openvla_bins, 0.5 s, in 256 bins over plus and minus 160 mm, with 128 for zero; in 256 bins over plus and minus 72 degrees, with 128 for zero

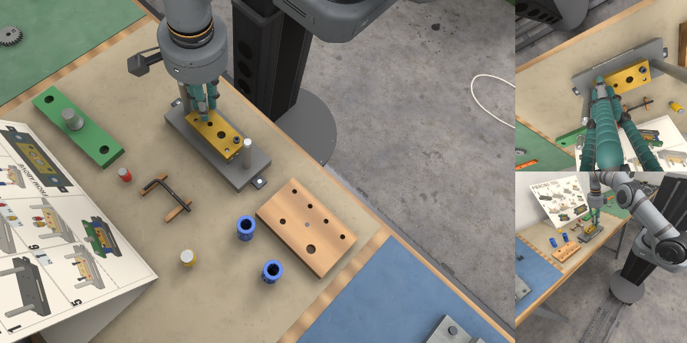R -102 -123 715, -4 39 92, 89 43 -14, 19. Base. Camera 1564, 5 -39 -92

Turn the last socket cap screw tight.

128 128 128 133 90 37 38 128 128 128
